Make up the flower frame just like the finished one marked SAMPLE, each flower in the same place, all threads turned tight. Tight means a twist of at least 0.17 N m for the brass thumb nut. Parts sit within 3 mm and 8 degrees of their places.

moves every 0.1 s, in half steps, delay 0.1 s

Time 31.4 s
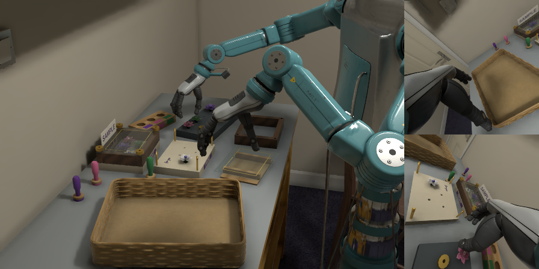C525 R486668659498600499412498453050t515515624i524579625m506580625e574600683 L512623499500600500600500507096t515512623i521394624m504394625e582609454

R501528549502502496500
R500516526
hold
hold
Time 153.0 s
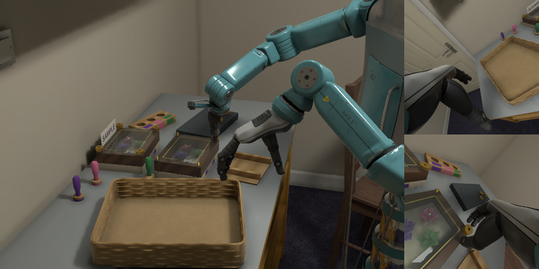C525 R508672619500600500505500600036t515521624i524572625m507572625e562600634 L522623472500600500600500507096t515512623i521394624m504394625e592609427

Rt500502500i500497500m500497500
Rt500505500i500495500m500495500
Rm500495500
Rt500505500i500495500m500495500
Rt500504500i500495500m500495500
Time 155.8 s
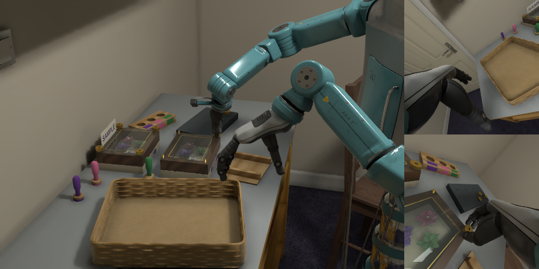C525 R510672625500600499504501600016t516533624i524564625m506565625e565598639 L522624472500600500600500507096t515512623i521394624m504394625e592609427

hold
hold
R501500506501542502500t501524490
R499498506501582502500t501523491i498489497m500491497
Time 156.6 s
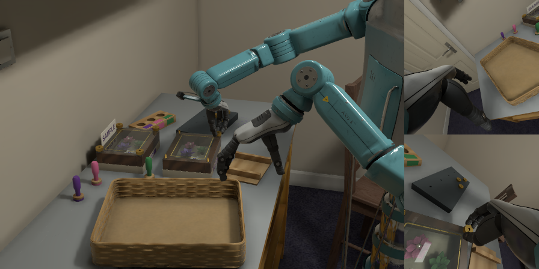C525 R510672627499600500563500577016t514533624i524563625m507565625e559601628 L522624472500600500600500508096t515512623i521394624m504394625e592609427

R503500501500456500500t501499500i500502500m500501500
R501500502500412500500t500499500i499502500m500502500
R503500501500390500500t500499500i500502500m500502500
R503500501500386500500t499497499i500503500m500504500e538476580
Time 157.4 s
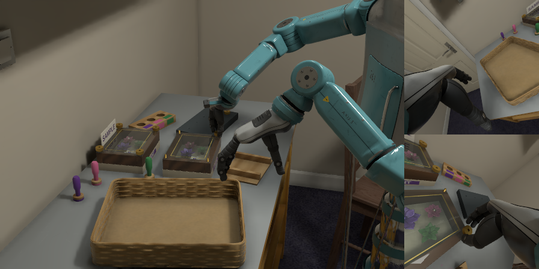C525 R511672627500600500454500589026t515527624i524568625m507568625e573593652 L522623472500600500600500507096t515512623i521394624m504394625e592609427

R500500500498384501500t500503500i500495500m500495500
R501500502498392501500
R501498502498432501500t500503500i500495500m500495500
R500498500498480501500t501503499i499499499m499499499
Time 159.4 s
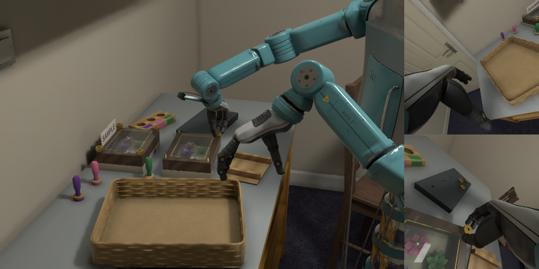C525 R510672627499600500544500590021t514529624i525565626m507565625e561600632 L522623472500600500600500507096t515512623i521394624m504394625e592609427

R502502499499388498500
R503500501499388498500t500499500e548468573
R503500501500388500500t501499501
R503500501498388501500i499499501m500499501
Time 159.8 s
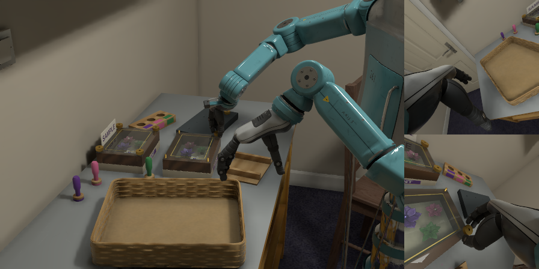C525 R510672627500600500463500593026t514526623i525568625m507568624e570595648 L522623472500600500600500507096t515512623i521394624m504394625e592609427

R503502501497388499500t501503501i499497501m500497501e556462559
R501500502498396501500m500496501
R498498501498434501500t501504500i500494500m500498500
R500500500498474501500t501500500i500498500
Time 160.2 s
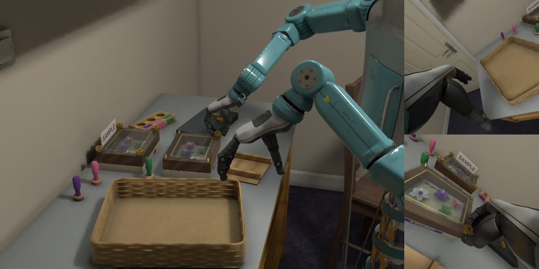C525 R511672628500600500407500537023t515528624i524566626m507566626e582587660 L523623472500600500600500507096t515512623i521394624m504394625e592609427

R497500499t501506498i499495498m500496498
Rt501514496i499492497m499492497
Rt502523492i498488496m499488495
Rt502523491i498488496
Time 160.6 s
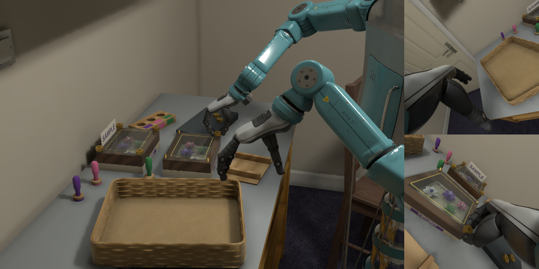C525 R511672627500600500403500526018t515531624i524564625m506564625e583587662 L522623472500600500600500507096t515512623i521394624m504394625e592609427

R500498500t502520493i498489497
Rt502515495i499492497m500492497
R500498500500526500500t502518494i499490497m500490496
R499498498500570500500
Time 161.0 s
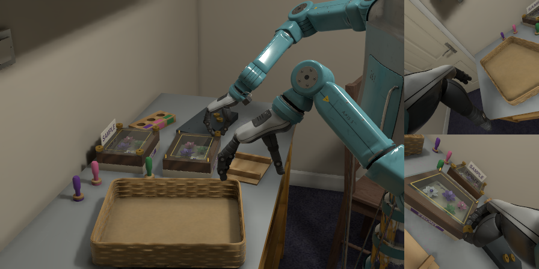C525 R511672627500600500403500526017t515532624i524563625m506564625e583587662 L522623472500600500600500507096t515512623i521394624m504394625e592609427

R498498497500600500500i498490497e448528455
R498498497500612500500t502520493i498490497
R498498497502614499500t503523491i497488496m500488495
R499498498502614499500t504526490i497487496m500487495
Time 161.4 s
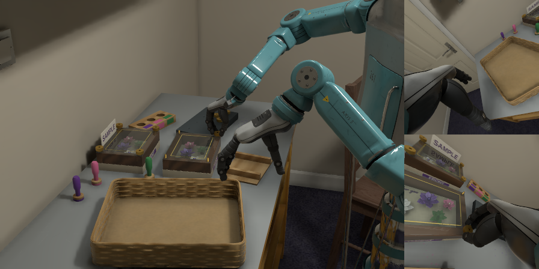C525 R511672627500600499438500578016t515532624i524563625m506564625e575592653 L522624472500600500600500507096t515512623i521394624m504394625e592609427

R499498498500614500500t504527489i498486495m499486494e448526424
R501498497500614500500t504526489i498486495
R499498498502614499500t503525490m499487494
R499498498502614499500t503523491i497487496m500488495
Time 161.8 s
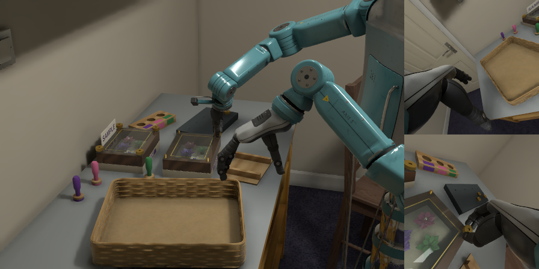C525 R510672627499600499516501599016t515532623i525563625m506563625e564599638 L522623472500600500600500508096t515512623i521394624m504394625e592609427

R501498497500588500500t501512496i499494498m500494498
R502498496500544500500t500501500i501500500m499500500
R502498499500486500500t500499500i500501500m500501500
R500498500500430500500t499499500i500501500m500502500e520490551
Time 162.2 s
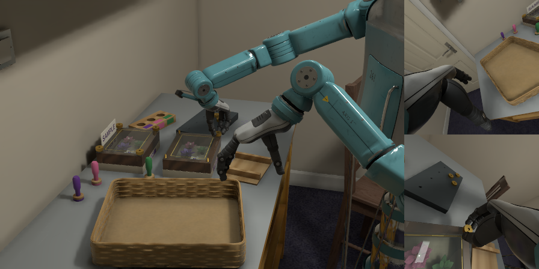C525 R510672627500600500570500571017t516531624i525564625m506564625e558601625 L522623472500600500600500507096t515512623i521394624m504394625e592609427

R500498500500398500500t499498500i499501500m500502500
R500500500500388500500t499498500i500502500m500503500
R502502499500386500500t500497499i500503499m500503499
R503500501500386500500t500497500m500502500e546468577
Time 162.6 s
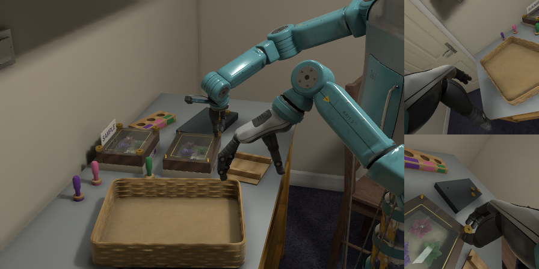C525 R510672627500600500503500600023t515529624i525566626m505567625e567598642 L522623472500600500600500507096t515512623i521394624m504394625e592609427

R503500501499388498500t500497500i500502500
R501500502497388499500m501500501
R501500502497388499500t500503501i499496501m501495500e556462564
R501500502498388501500i499495500
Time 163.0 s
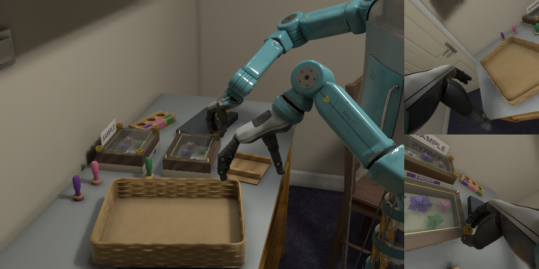C525 R511672627500600500436500577028t515526624i525569625m506569625e575592653 L522623472500600500600500507096t515512623i521394624m504394625e592609427

R500500500498412501500i499494500m500494500
R500500500498456501500t500500499i500498500m500499500
R500500500498512501500t501511497i499494498m500495498
R499500498498566501500t502522492i498489496m499490495
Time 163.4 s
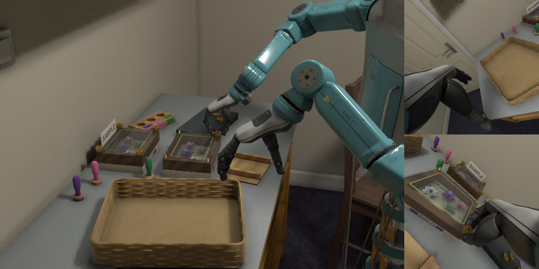C525 R511672627500600500403500526021t515529624i524564626m506565626e583587661 L523623472500600500600500507096t515512623i521394624m504394625e592609427

R499500498500598500500t503529488i498485494m499485493e451528455
R497500499500608500500t503527489i498486495
R498498501500610500500i498485495m500485493
R501498502502610499500i498487495e446532432
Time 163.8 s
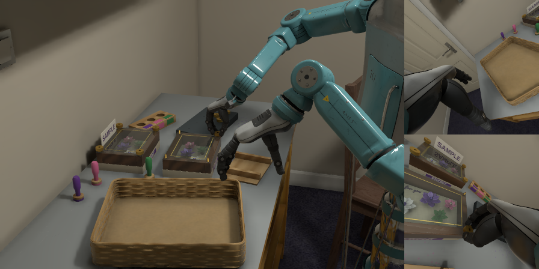C525 R510672627500600499435500576015t516533623i524562625m506564625e575592654 L522623472500600500600500508096t515512623i521394624m504394625e592609427

R502498499502586499500t501514496i499494498m500492497
R502498499502544499500t499500500i499500500m499500500
R502498499500490500500t500499500i499501500m499501500
R501496502500436500500t500499500i499501500m499501500
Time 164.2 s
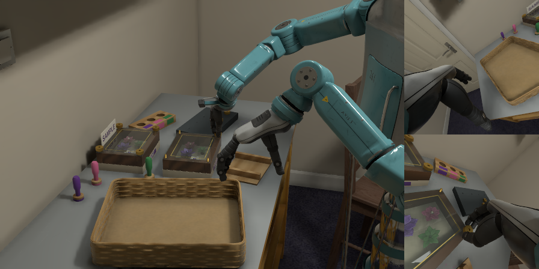C525 R510672627500600499486500599018t516531624i524563625m506566626e568597644 L522624472500600500600500507096t515512623i521394624m504394625e592609427

R501496502500404500500t500498500i500501500m500502500e544466562
R501494502500392500500t500498500i500502500m500503500
R501496502500390500500i500502499
R501496502500390500500m500501500
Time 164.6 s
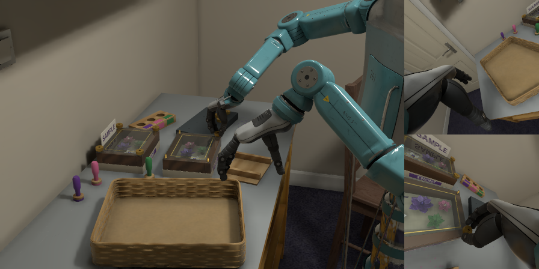C525 R511671627500600500434500575022t516529624i524565625m506568625e575592654 L523623472500600500600500507096t515512623i521394624m504394625e592609427

R503498501498414501500t500498500i500502500
R500496500499456503500t499497500i500502501m501500500
Ri500502501
hold
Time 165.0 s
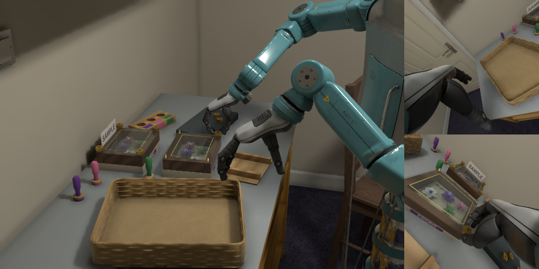C525 R511671627500600500403500526027t516527624i524568625m506569625e584587662 L523623472500600500600500507096t515512623i521394624m504394625e592609427

Rt500503501i500495500m500495500
hold
Rt500504500i500495500m500495500
Rt500505500i500495500m500495500
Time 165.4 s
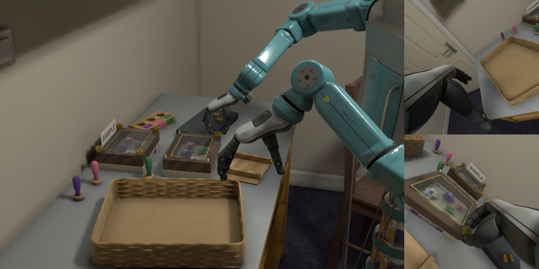C525 R511671627500600500403500526022t515528625i524565625m506565626e584587662 L523623472500600500600500507096t515512623i521394624m504394625e592609427

Rt500505500i500495500m500494500
Rt500499500i500495500m500500499
Rt500506498i499498499m500496498
Rt500508498i499498499
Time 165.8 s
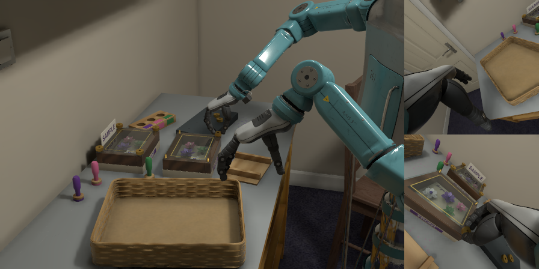C525 R511670627500600500403500526017t515530625i524560626m506563626e584587662 L522623472500600500600500507096t515512623i521394624m504394625e592609427

Ri499498499m500495499
Ri499497499
hold
hold
R502506499499526498500t501504499m500495498e484504489
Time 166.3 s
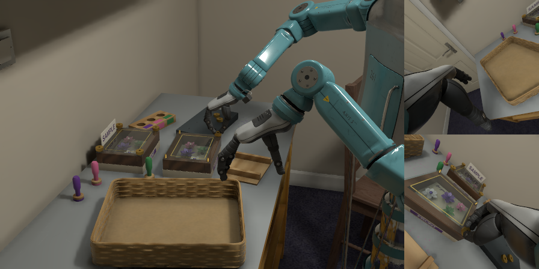C525 R511670627500600500403500526010t515535624i523558625m506562626e584586662 L523623472500600500600500507096t515512623i521394624m504394625e592609427

R502508499499552498500t501505499i500498500
R502510499500562500500t501505498i500498499m499494497
R502512499500564500500t501506498i500498499
R503512498500564500500t502507497i500497499m499493497
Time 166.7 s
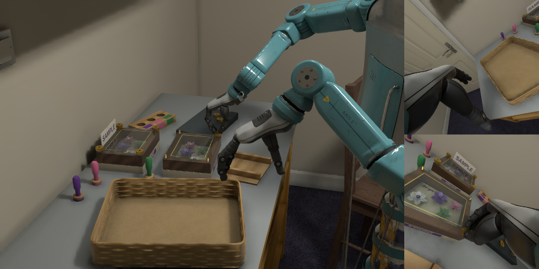C525 R510670627500600500415500553008t514536623i523557625m507562626e580589659 L523623472500600500600500507096t515512623i521394624m504394625e592609427

R503512498501564497500t502508497e464522461
R503514498501564497500t502509497i499496499m500492497e463520460
R503514498499562498500
R503514498499562498500t502511497m500491497
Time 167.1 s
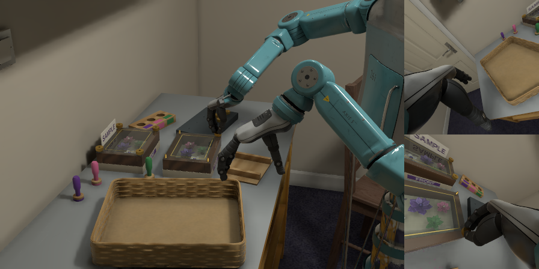C525 R510670627499600500448500586008t514537623i524556624m506562625e573593651 L523623472500600500600500508096t515512623i521394624m504394625e592609427

R503514498501564497500t503512496i499495498
R502514496501564497500t503513495m500490496
R502514496499564498500
R502514496500564500500t503515495i498494498e476516454
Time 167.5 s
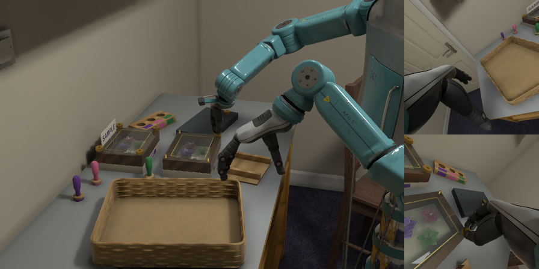C525 R510670627500600500492500600007t514537623i524556624m506562625e567597643 L523623472500600500600500507096t515512623i521394624m504394625e592609427

R502514496500562500500t503516494m499489495e476514454
R502514496499562498500t504517494i498493497m499488495e479514454
R504514495499564498500e480514453
R504514495499564498500t505518493i498492497m499487495
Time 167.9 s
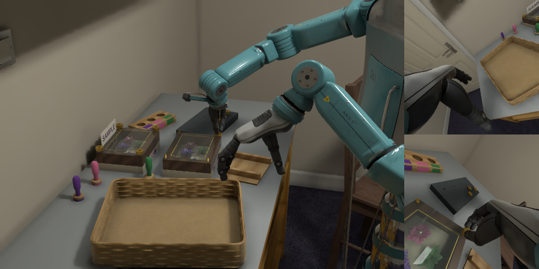C525 R510670628499600501537500593007t513537623i523556624m506562625e562599634 L523623472500600500600500508096t515512623i521394624m504394625e592609427

R503514493497558499500t505519492m499486494
R503514493497538499500t505520491i498491496
hold
Rt506522490i498490496m500485493
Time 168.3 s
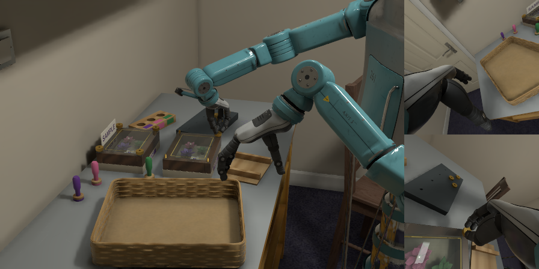C525 R510670628499600500569500572007t512537623i523556624m506562625e558600626 L523623472500600500600500507096t515512623i521394624m504394625e592609427

hold
R500500500500500500500t507524489i498490496m499484493
hold
hold
hold
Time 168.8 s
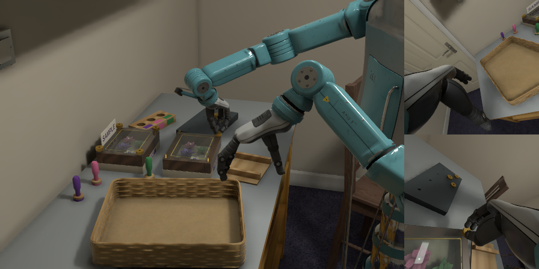C525 R510670628500600501570500571006t512537623i524555624m506562625e558600626 L522624472500600500600500508096t515512623i521394624m504394625e592609427

Rt506524490
Rt506519493i498494497m500488495
Rt505504498i500503500m501497498
Rt504491501i501511501m501505500
Rt504488502i501512502m501506500
Rt502487502i500510501m500507500
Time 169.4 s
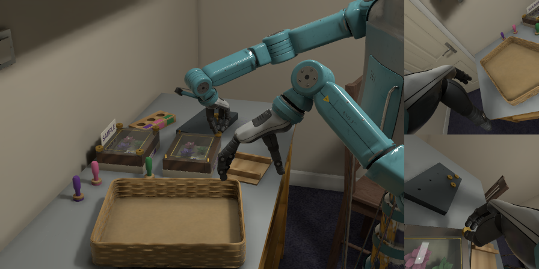C525 R510670628500600500570500571013t515534623i524561624m507564625e558600626 L523623472500600500600500507096t515512623i521394624m504394625e592609427

Rt500493501m500503500
Rt500498500
hold
Rt500501500
Ri500499500
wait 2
R501508494500466500500t500499500i500501500m500501500
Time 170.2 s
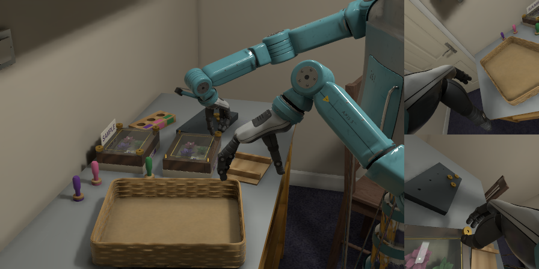C525 R510670628500600500570500571027t515526624i524568625m507568625e558600626 L522623472500600500600500507096t515512623i521394624m504394625e592609427

R503514489500430500500
R505512492500416500500
R502504496500416500500
R502502496499416498500e528480556
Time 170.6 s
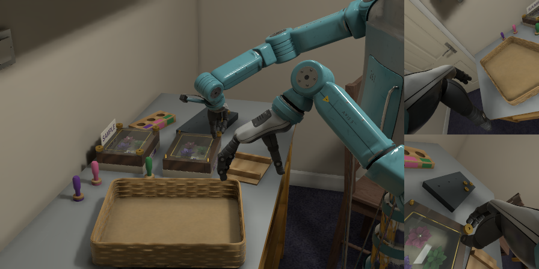C525 R510672626499600500536500593029t515525624i524569625m507569625e562601633 L522623472500600500600500507096t515512623i521394624m504394625e592609427

R502502496499414498500
R501500497498414501500
R502500499498422501500
R502500499500452500500m500499500
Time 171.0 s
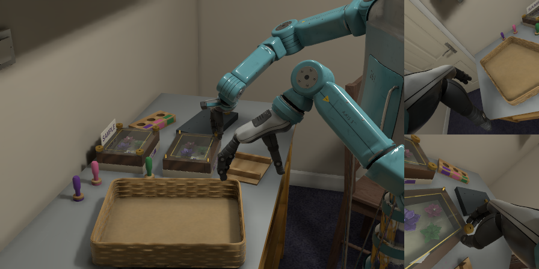C525 R511673626500600500474500597030t515525624i524569625m506570625e569597645 L522623472500600500600500507096t515512623i521394624m504394625e592609427

R500500500500482500500
Rm500498500
Rt500503500i500498500m500500501
Rt500505500i500496500m500501500
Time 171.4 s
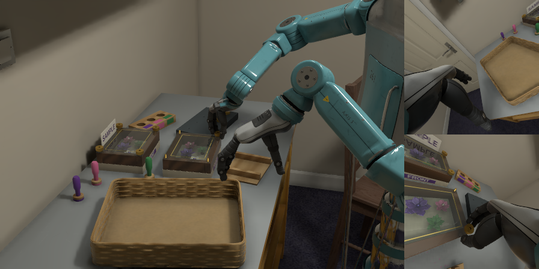C525 R511672626500600500453500588030t515525624i524569625m506570625e572595649 L522623472500600500600500508096t515512623i521394624m504394625e592609427

hold
Rt500504500i500501500
Rt500504500
hold
Rt500503500
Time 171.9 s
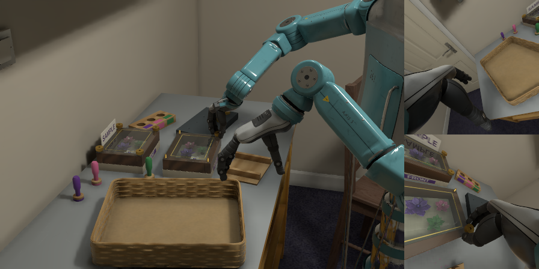C525 R511672626500600500454500589023t516532624i524568625m507571625e572595649 L522623472500600500600500507096t515512623i521394624m504394625e592609427

Rt500504500
hold
Rt499504500
Rt500505498i500498499m500497499
Rt501516494i499492498m500491497
Rt503526488i498487496m499486495
Rt503527487i498486496m499485494
hold
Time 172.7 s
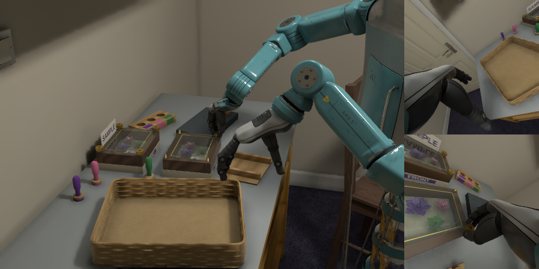C525 R511673626500600500454500589015t517538623i524566624m506569624e572595649 L522623472500600500600500507096t515512623i521394624m504394625e592609427

Rm500486495
Rt501525488
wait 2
R499498503500520500500
R500498504500540500500e479504478
R500498504500548500500
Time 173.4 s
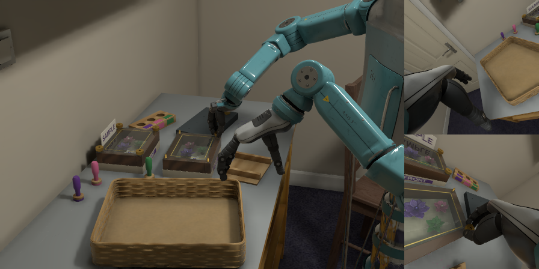C525 R510673626499600499466500594015t516538623i524565624m506569625e570596647 L522624472500600500600500508096t515512623i521394624m504394625e592609427

R501498506500550500500
R501500506500550500500i498491497m499485494
R502500503502550499500
R502500503502550499500
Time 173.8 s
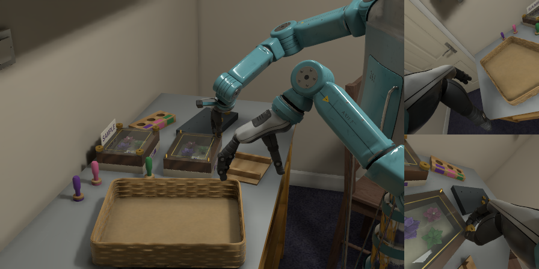C525 R510673626499600499496501600014t511537623i523562624m507570625e567598642 L522623472500600500600500507096t515512623i521394624m504394625e592609427

R503500501499548498500
R503500501499538498500t510526489i499493498m499483494
R503500501500526500500
R503500501502518499500m499481493
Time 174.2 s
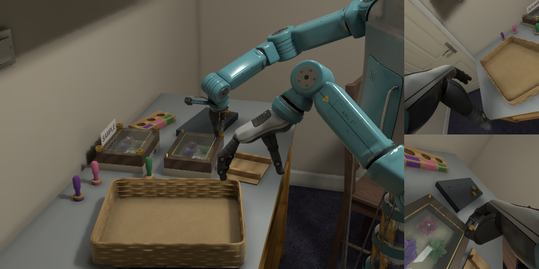C525 R510673627500600500526500597005t518544621i522558622m506570625e563600636 L522623472500600500600500507096t515512623i521394624m504394625e592609427

R502500496500516500500t500515492i499493498m500488495
R499498494498516501500t500511494i499490497m500492497
R497500492498518501500
R499500494500520500500t501510495i499489497
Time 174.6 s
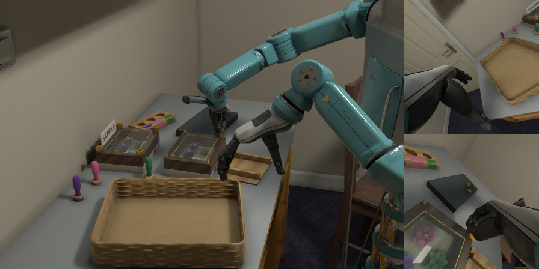C525 R511673627500600500538500593000t517554617i523560624m506560622e563601634 L522623472500600500600500507096t515512623i521394624m504394625e592609427

R499500494t501511495m499492498
R497500492500504500500m499492497
Rt501511494i498489496m499491497
R497500492498500501500t501508496i498490497m500493497
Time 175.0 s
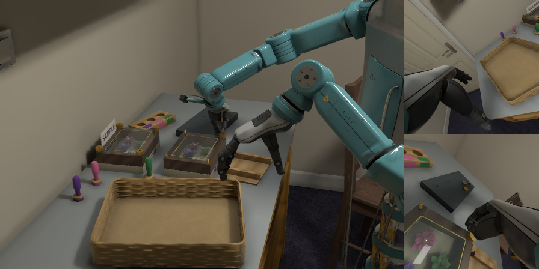C525 R511673627500600501545499589000t517555618i524560624m506560623e561602632 L523623472500600500600500507096t515512623i521394624m504394625e592609427

R499500494t500501500i498494498m500496499
Rt499493503i499498500m500500501
R500500500500500500500t498487504i500502501m500503501
Rm500502501
hold
